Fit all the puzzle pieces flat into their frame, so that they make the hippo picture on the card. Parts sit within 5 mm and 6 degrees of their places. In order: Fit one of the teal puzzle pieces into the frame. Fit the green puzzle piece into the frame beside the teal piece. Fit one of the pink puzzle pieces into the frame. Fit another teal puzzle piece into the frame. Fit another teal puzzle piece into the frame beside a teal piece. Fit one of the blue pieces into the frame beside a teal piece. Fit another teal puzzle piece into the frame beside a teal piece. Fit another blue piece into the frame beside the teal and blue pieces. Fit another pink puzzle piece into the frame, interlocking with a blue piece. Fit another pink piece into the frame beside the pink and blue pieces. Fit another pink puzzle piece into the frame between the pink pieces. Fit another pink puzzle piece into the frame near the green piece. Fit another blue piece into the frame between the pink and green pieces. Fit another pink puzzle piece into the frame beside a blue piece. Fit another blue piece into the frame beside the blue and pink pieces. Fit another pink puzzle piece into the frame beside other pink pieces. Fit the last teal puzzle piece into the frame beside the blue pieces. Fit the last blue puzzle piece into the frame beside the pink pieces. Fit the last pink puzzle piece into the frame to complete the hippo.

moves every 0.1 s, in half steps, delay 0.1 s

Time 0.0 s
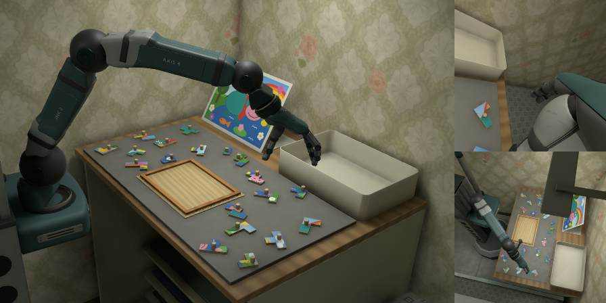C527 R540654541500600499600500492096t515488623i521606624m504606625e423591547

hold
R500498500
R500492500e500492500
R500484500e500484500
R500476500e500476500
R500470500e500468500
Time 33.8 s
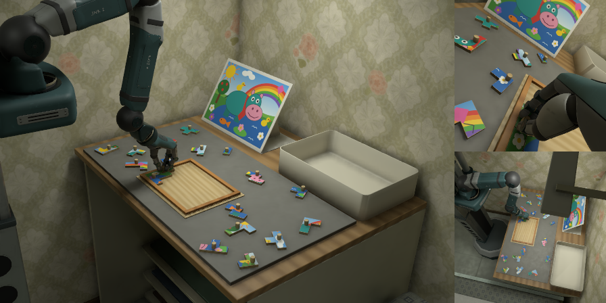C527 R452704619492599513586501551004t515537625i522556626m504556626e446566606

hold
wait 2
R498502500502500498500
R496502501503500497500t501502500i500499500m500499500
Rt500499500i500501500m500501500
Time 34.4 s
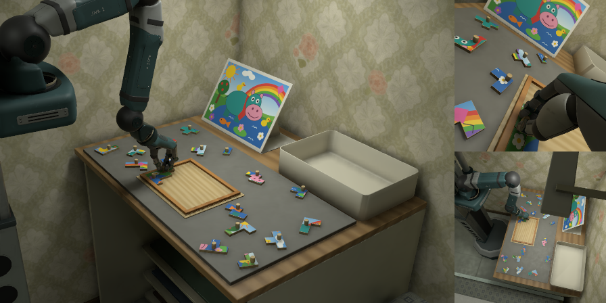C527 R452704619492599513586500551004t515537625i522556626m504556626e446566606

Rt500497500i500503500m500503500
R498498500t500495500i500505500m500505500
R498492502500498500500t500488499i500513499m500511499
R491478506498492498500t500490499i500510499m500512499
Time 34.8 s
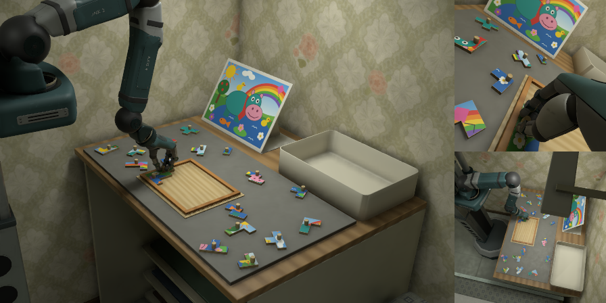C527 R452704619493599514586499551009t515535625i522559626m504559626e446566606

R479468514495482495500t500493500i499506500m500507500
R455474531488460489500t500498500
R429488544481440482500m500499500
R420498549480434479500i500499500
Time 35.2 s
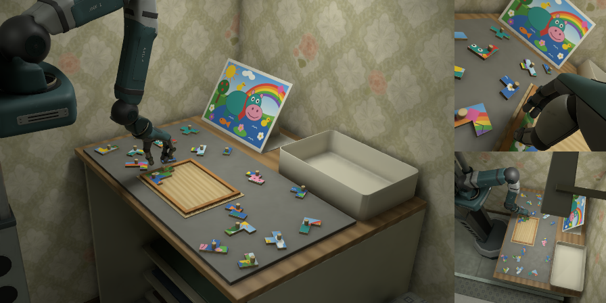C527 R447699622496600508577498564028t515525625i521568626m504569625e441561609

R423504547482436480500m500499500
R437510538487448483500
R456516525492466490500
R477512513497484495500
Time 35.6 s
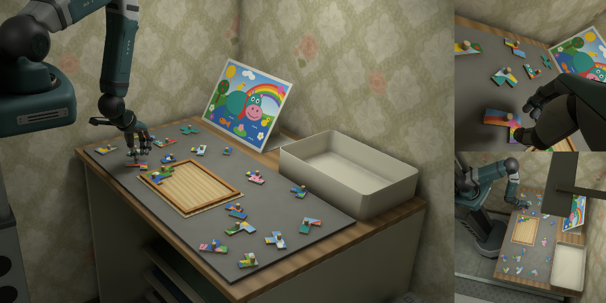C527 R431700631512599496537500593027t515526624i521567626m504568625e426561621

hold
hold
R498500502500500500500
Rt500505500i500493500m500495500
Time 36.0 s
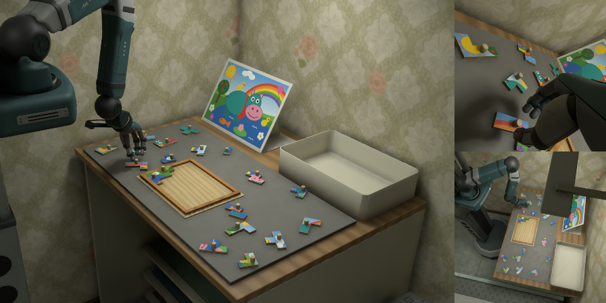C527 R429701632514599495533500594027t515526624i521567626m504568625e425562622

R500504500
R502510500t500505500i500493500m500495500
R502516500t500504500i500493499m500495500
R500518500t500504500i500493499m500495500
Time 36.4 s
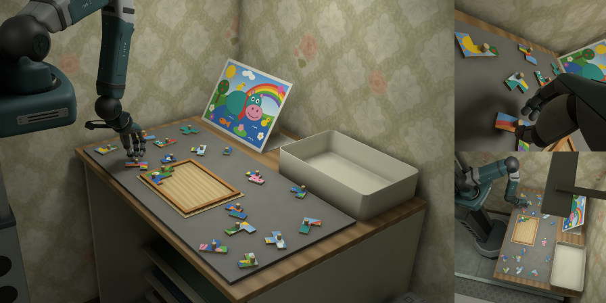C527 R429702633514599495533500595017t515530624i521561626m504563625e425563622

R500514500t500504500i500494500m500495500
R500508500t500505500i500495500m500495500
R500504498t501500500i500495500m500495500
Rt500499500m500495500
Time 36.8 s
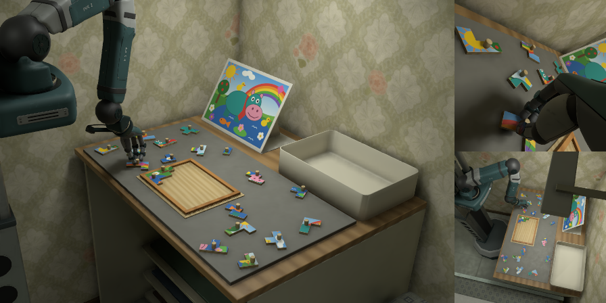C527 R429705633514599495533500595006t515534624i521554626m504557626e426566623

Rt500504499i500498499m500499499
Rt500507498i500498499
R500500498502504502500m500500499
R505490495507528516500m500498499
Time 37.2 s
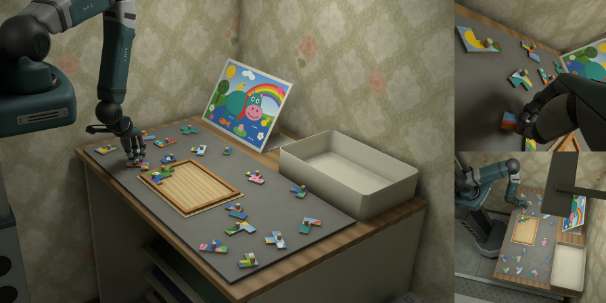C527 R429705632514599495533500595004t515535624i521551625m504556625e426566623

R510480492516552530500t500504499
R515482489523564536500
R513490488524560532500
R505502495516536520500t500504499i499498499m501497499
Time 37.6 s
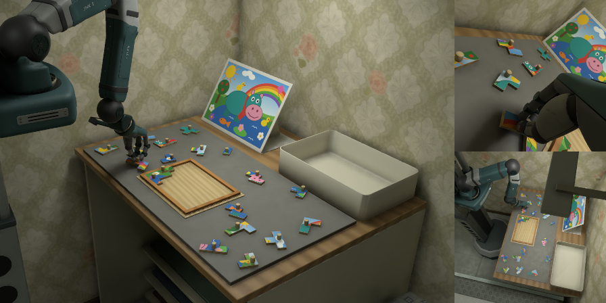C527 R430702631495600505562499579003t515536624i521551625m504557626e429564620

R500510502
R497512503
R497510503500498500500
R497510503
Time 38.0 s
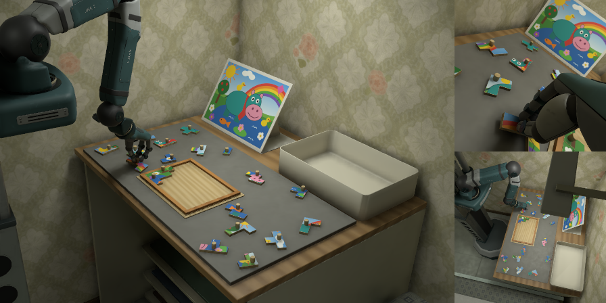C527 R430704632487598514574500568003t515536624i521551625m504556626e430567620

R495510503500498500500
R497508503
R500502502498498500500
R498492500495490495500
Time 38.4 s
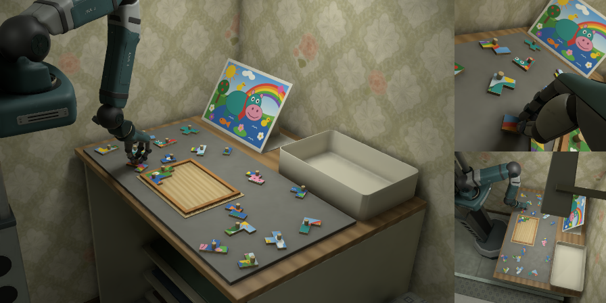C527 R430705632487598513573500569002t515536624i520550625m505556625e430568621

R498482502492484490500
R497476503492482490500
R498476502492482490500
R500486500495488495500
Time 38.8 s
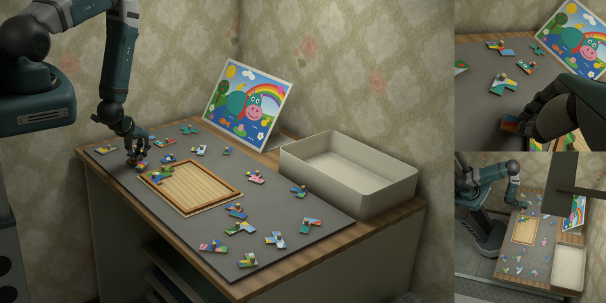C527 R430702632492599507564500577003t515536624i521551625m505557626e428563620

hold
Rt499505499i501500500m500496498
R500498502500500500500
R502496498
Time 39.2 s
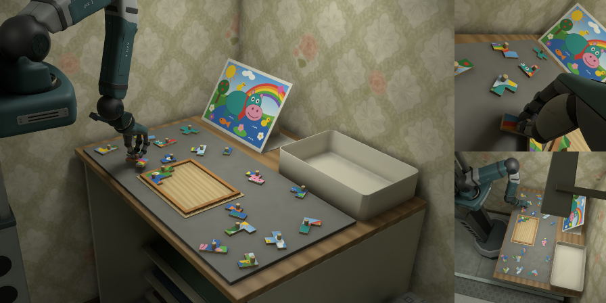C527 R430700632494600505561500579002t515536624i521551625m504557626e428562620

R514482491500504500500
R534468483500510500500t499504499i499498500
R562472466500520500500
R588486453500528498500
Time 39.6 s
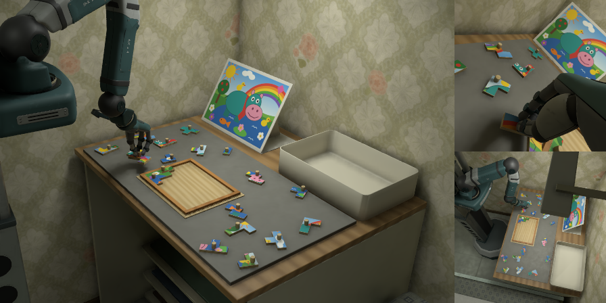C527 R433697631494600505564500577002t515537624i521551625m504557626e430558617

R601496446500530498500
R606500445499530496500
R606500443499530496500
R604500442499528496500
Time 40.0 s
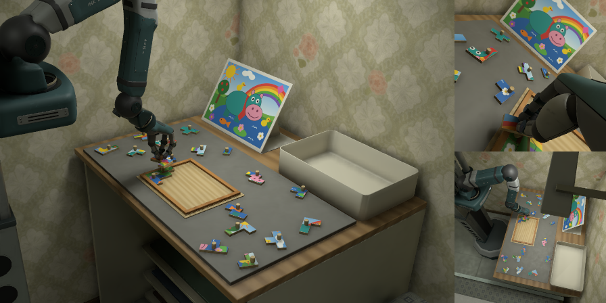C527 R454695620497600506579499561002t515536625i521550625m504556626e443555604

R604500442499526496500
R607500441498524498500
R607498441498524498500
R604500442499522496500
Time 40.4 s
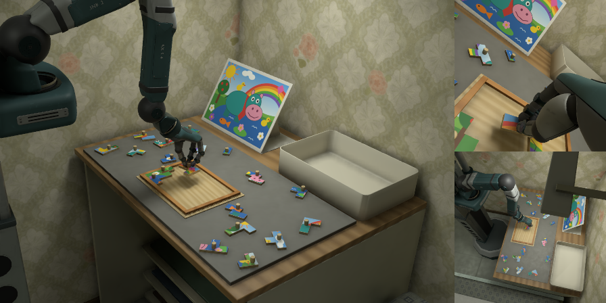C527 R476695609500600506590497544002t515536625i521550625m504556626e453555590

R599506445499518496500
R588512449498516498500
R556524467498510498500
R521532486
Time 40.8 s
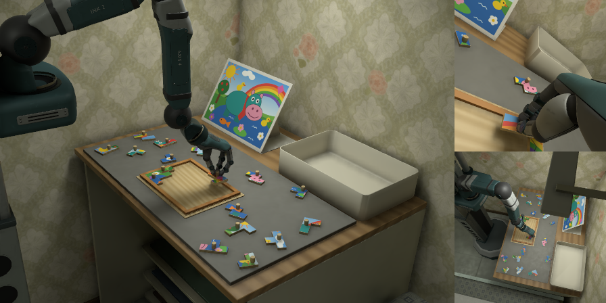C527 R497696598502600505595496530002t515536625i521550625m504556626e460557579

R503522495
hold
hold
hold
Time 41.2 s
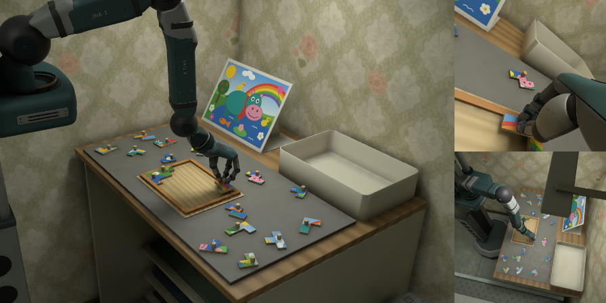C527 R500701596503600505596495529002t515536625i521550625m504556626e462562578

R500500502498498500500
R499500504496496501500
R499506504
R500510502
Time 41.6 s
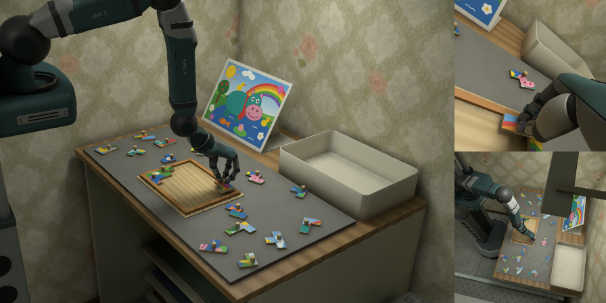C527 R500701596503600504595496530002t515536625i521550625m504556626e461562578

R500512500500500500500
R500512498
R500510498
R500506498
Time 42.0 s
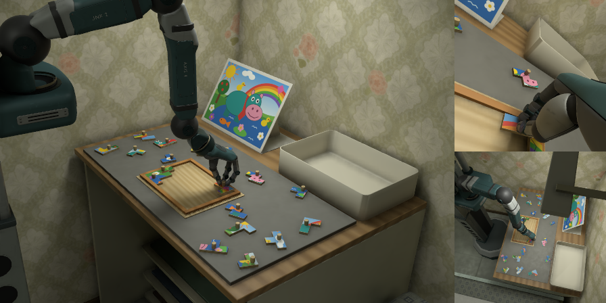C527 R500704596503600503595496531002t515536624i521550625m504556626e462565578

R502502498
R504500499
R504500499
R502502498
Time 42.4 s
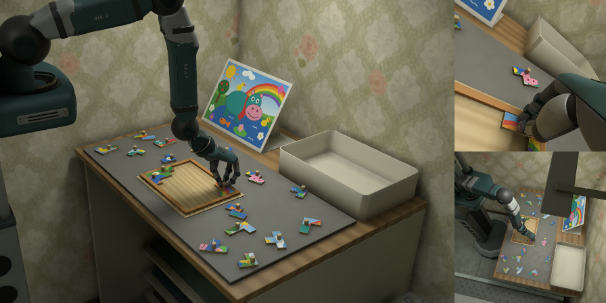C527 R500704596503600503595496531002t515536624i521550625m504556626e462565578

hold
R500500500500500500500
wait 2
R500500498500500498500t499502499m500498499
R500500498501500496500t501500500i500500501m500499500
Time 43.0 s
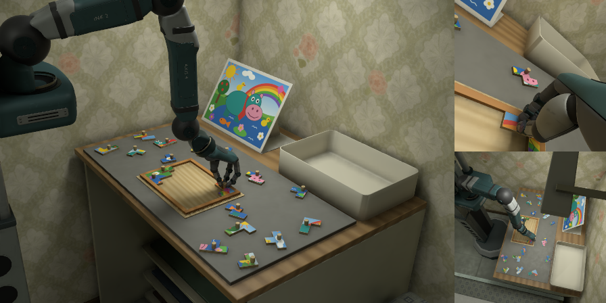C527 R501704596503600503595496531002t515536625i521550625m504556626e462565578

Rt500498500i500502500m500502500
Rt500496500i500505500m500505500
R500498500t499490500i500514500m500510500
R500492502t499488500i500522499m500510500
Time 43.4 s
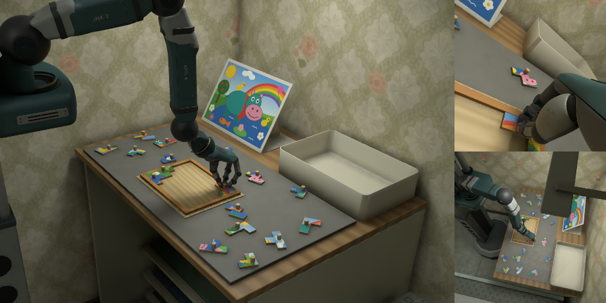C527 R501704596504600503595495531006t515533625i520550625m504559626e463565578

R499476514500498500500t500493500i500517499
R501466535500492500500t500498500i500509499
R504474568500486502500i501501501
R503490601498480502500
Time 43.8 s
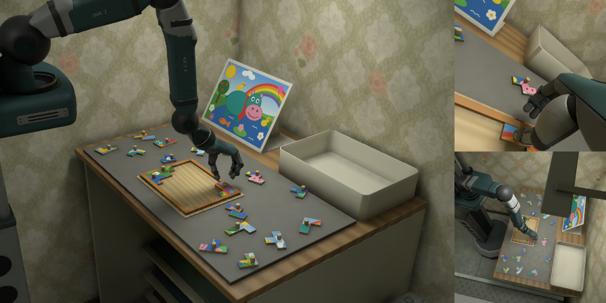C527 R501699601504600504594495534029t515525625i521569625m504568626e461561580

R502498615498476502500t500501500
R503498619498476502500i500499500
R503498621497478503500
R501500621497480503500
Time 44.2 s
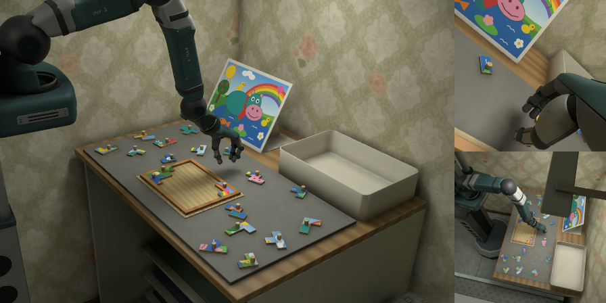C527 R502698626502600502586497550027t515526625i521568626m504568626e456562591

R499500618498480502500
R501502611498482500500
R500510586500486500500
R498516557500492500500
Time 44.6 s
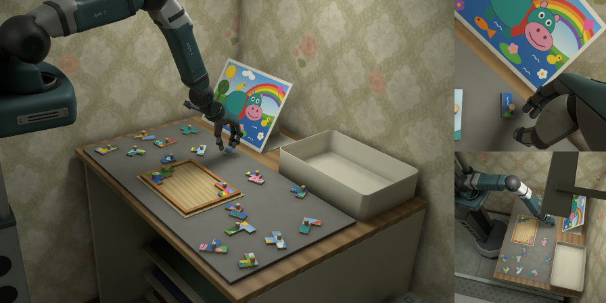C527 R503700652500600500578500563027t515526625i521568626m504568626e450570604

R498512530m500499500
hold
hold
hold
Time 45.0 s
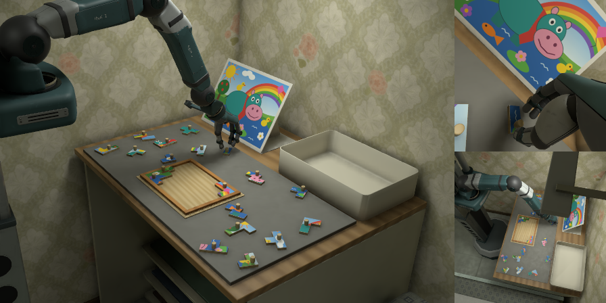C527 R502701655500600500577500564027t515526625i521568626m504567626e449572605

R502504500500500500500t500506500i500493500m500494500
R504510501
R504516499t500506500i500493500m500494500
R502520498t500505500i500493500m500494500
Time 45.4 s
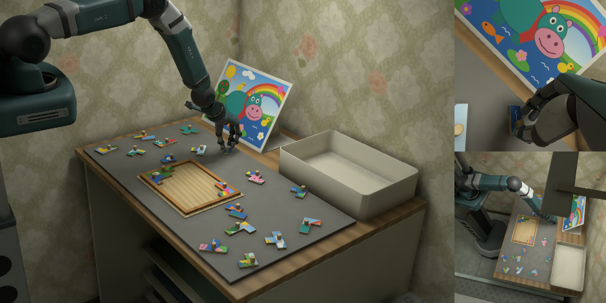C527 R503702656500600500577500564017t515531625i521562626m504562626e449573605

R500516500t500505500i500493500m500494500
R500508500t500505500i500493500m500494500
R500504500t500505499i500493499m500494499
Rt500500499i500498499m500494500
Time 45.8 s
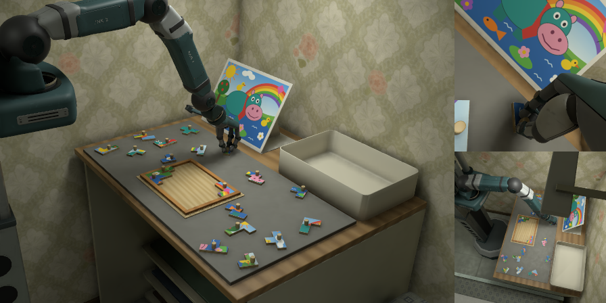C527 R503705656500600500577500564006t515535625i521556627m504556626e449576605

Rt501505498i499495498m500499499
Rt501506498
R498496500
R498472498
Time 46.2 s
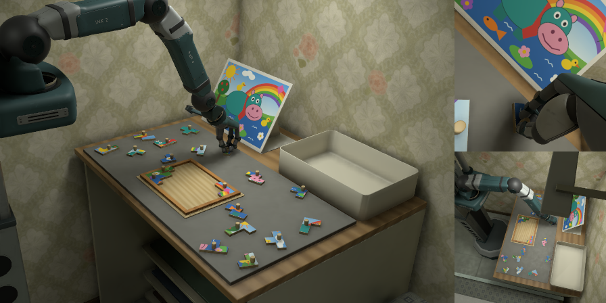C527 R503705655500600500577500564004t515535624i521554626m504555625e449577605

R498446491502506502500
R491434463512526511500
R480440430520548521500
R472464408524564530500
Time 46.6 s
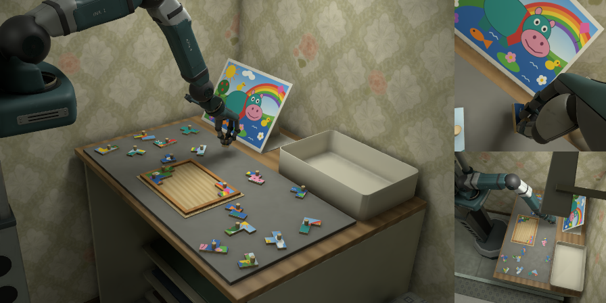C527 R501694650495600507585501553004t515535624i521554626m504555625e449566603

R471490398526574534500
R469502395523578538500
R469504397518578541500
R468504399514578542500
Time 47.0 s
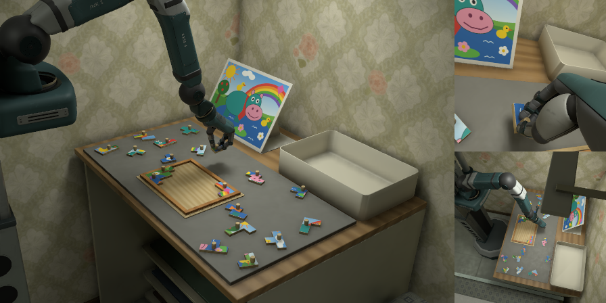C527 R494691630480593532598520503004t515535624i521554626m504555625e451555594

R472504402509578543500t500506499
R471504404503578546500
R470502408498576547500
R470502410494576546500
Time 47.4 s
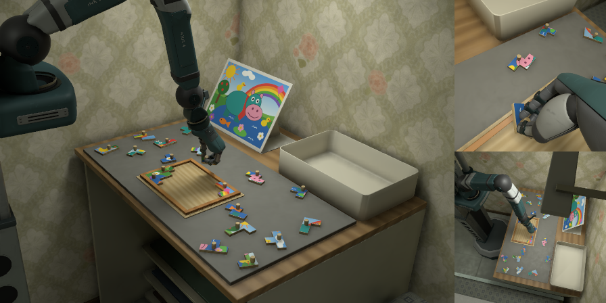C527 R487691610476583551572550452004t514536625i521554626m504555625e453550585

R472504412490576545500
R473516417487574542500
R475528427486566538500
R485538456489542524500
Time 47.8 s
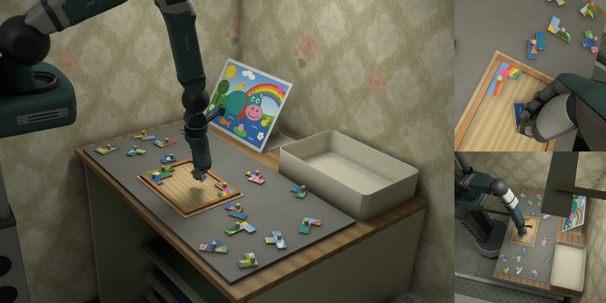C527 R480693592482580557517560422004t514536625i521554626m504556625e456549576

R493542486496516511500
R494532507
R495518515500496500500
R495514515500494500500
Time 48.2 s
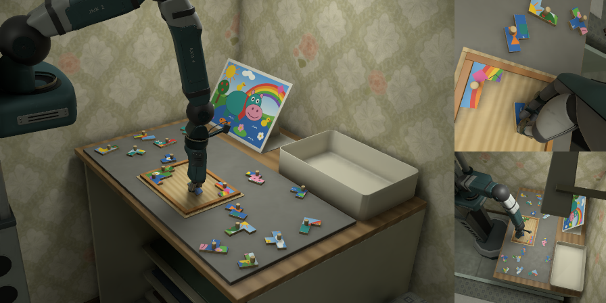C527 R479701589482581556503558418004t514536625i521554626m504555625e460556575

R497514514500496500500
R497510514500496500500
R496508511
R497506505500498500500t501507498i500499500m500497499
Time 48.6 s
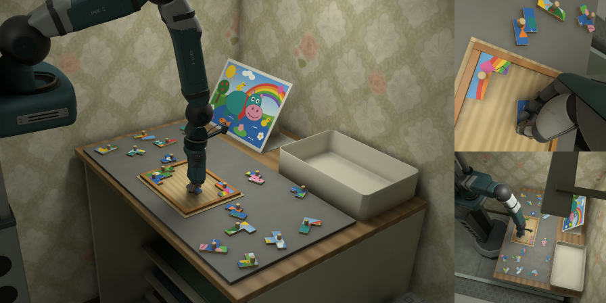C527 R477703592480581556506558419004t515535625i521551625m504556626e460558578

Rt501506498i500501500
hold
hold
hold
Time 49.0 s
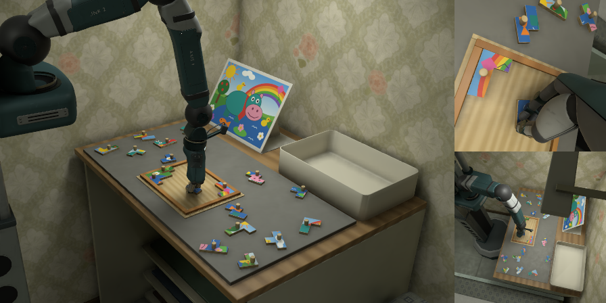C527 R477704593480581556506558419003t516536625i521551625m504557626e460559578

R500500498500500498500t499504499m500497499
R500500498501500496500t500501500m500499500
R500500500501500496500t500499500i500501500m500501500
R500498500t500497500i500503500m500503500
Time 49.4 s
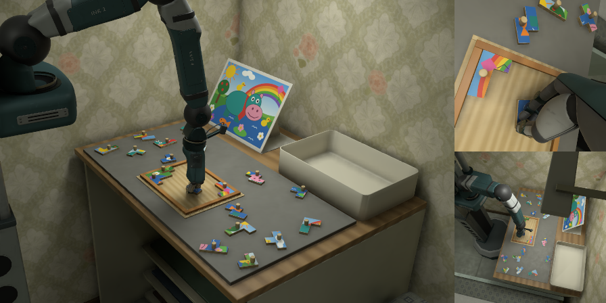C527 R477704592481581556507558419004t516535625i521552625m503557626e460559578

R500496500t500495500i500506500m500505500
R500490500500498498500t500489500i500516500m500512499
R500476500504490493500t499492500i500513501m501509499
R498464500508476483500t499495500m501505499
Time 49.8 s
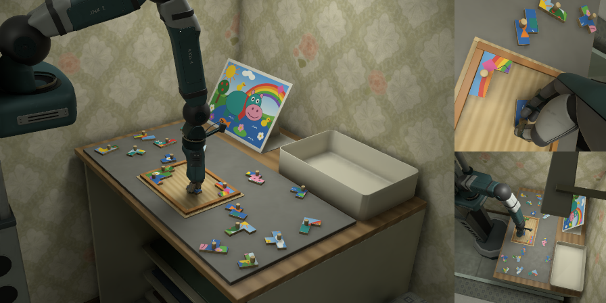C527 R477702593482580557510559420020t516528625i521561625m503565626e460557578

R498468500511456470500
R498482500511438457500
R500492502506430450500
R497498505501428449500t500501500
